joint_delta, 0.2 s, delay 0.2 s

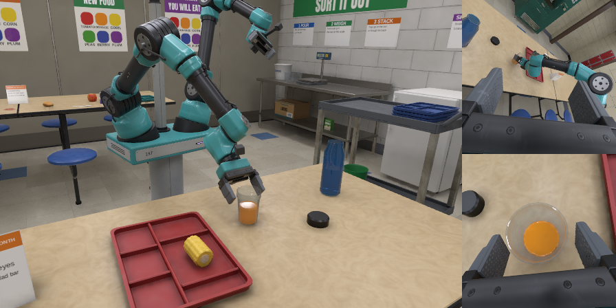R joints -8 55 92 54 -29 123, 761 -162 84, 77 -9 -64, -11 -99 0, 94. L joints 9 -17 129 78 37 109, 399 251 489, 79 -58 -22, -33 -69 64, 94. Camera 1398 -766 500, -72 62 -32, 65 76 2

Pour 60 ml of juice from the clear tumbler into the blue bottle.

R508524475489504505500
